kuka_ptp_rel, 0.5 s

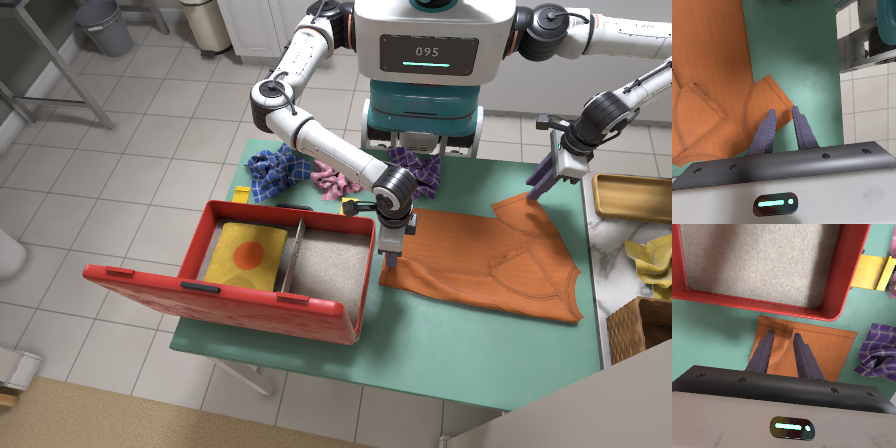R joints 97 12 -98 76 -82 85 -26, 504 -23 61, 0 0 -100, -100 -1 0, 36. L joints 71 90 -70 139 99 -82 -42, 283 286 61, 0 -21 -98, -100 -1 0, 30. Torso joints 285. Base. Camera 932 14 932, -48 -18 -86, -19 98 -9

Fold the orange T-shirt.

R: PTP_REL {A1 -0.86, A2 0.23, A3 -0.53, A4 0.70, A5 -0.71, A6 -0.97, A7 0.47}
L: PTP_REL {A1 0.08, A2 0.07, A3 0.07, A4 -0.07, A5 0.14, A6 -0.11, A7 -0.12}
